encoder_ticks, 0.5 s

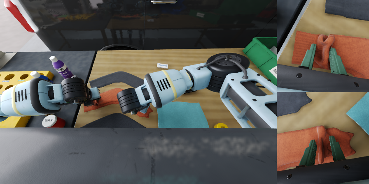R joints 102 7 -105 111 -123 97 138, 392 -11 29, 37 -21 -91, -49 -87 0, 31. L joints 79 55 -78 129 -135 90 92, 421 248 29, 32 11 -94, 34 -94 1, 31. Torso joints 440. Base. Head 0 58. Camera 164 0 518, 53 0 -85, 0 -100 0
3211,2124,848,3316,650,3154,3613,31,2947,2678,1159,3518,517,3067,3097,31,440,0,0,2048,2049,2706

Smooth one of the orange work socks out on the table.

3213,2149,845,3355,646,3161,3625,47,2942,2714,1166,3533,523,3051,3084,47,440,0,0,2048,2050,2706
